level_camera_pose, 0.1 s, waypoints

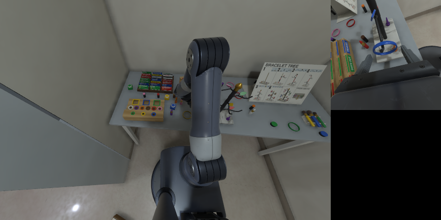R 260 627 427, 76 64 -7, -9 0 -100, 84. Base. Camera 742, 0 84 54, 100 0 0
R565657357576564493491500400084 B500500500

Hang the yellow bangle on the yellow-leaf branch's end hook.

R560644357576565493491500400078
